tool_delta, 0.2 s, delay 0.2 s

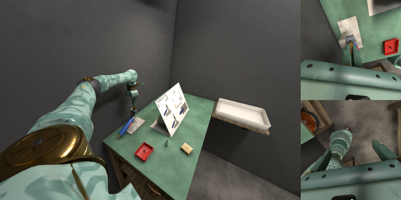R 386 267 -101, 0 100 0, 67 0 -74, 110. L -122 429 651, 3 100 0, 42 -1 -91, 6. Base. Head 48 31. Camera 1503, 0 52 85, 100 0 0

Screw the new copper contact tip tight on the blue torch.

R499500500500500500500 L497500499500500544515 B500500500
